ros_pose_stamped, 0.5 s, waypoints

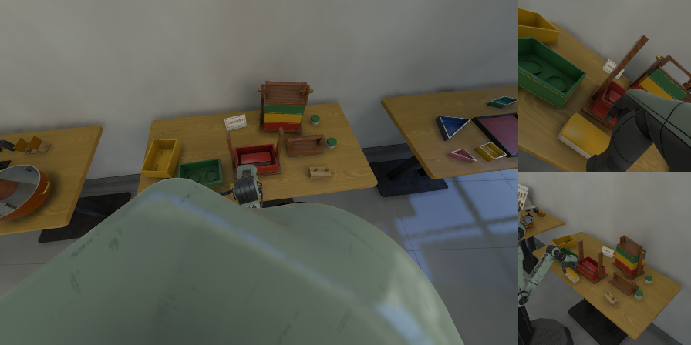R 264 303 830, 0 -1 -100, 69 72 0, 51, tips 20 7 149, 20 103 150, 8 53 89, -14 49 80. Head 43 63. Camera 77 44 1550, 34 31 -89, 68 -73 0
pose: {position: {x: 0.2638, y: 0.3032, z: 0.8295}, orientation: {x: 0.372, y: 0.928, z: -0.003, w: 0.002}}
gripper: {position: 0.0515}
thumb: {thumb_x: 0.0199, thumb_y: 0.0073, thumb_z: 0.1490}
index: {index_x: 0.0198, index_y: 0.1029, index_z: 0.1500}
middle: {middle_x: 0.0077, middle_y: 0.0529, middle_z: 0.0891}
ring: {ring_x: -0.0136, ring_y: 0.0489, ring_z: 0.0796}
head: {pan: 0.749, tilt: 1.091}

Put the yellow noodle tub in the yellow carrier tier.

pose: {position: {x: 0.2638, y: 0.3034, z: 0.8075}, orientation: {x: 0.372, y: 0.928, z: -0.002, w: 0.001}}
gripper: {position: 0.0437}
thumb: {thumb_x: 0.0199, thumb_y: 0.0126, thumb_z: 0.1489}
index: {index_x: 0.0198, index_y: 0.0983, index_z: 0.1499}
middle: {middle_x: 0.0077, middle_y: 0.0528, middle_z: 0.0898}
ring: {ring_x: -0.0136, ring_y: 0.0492, ring_z: 0.0799}
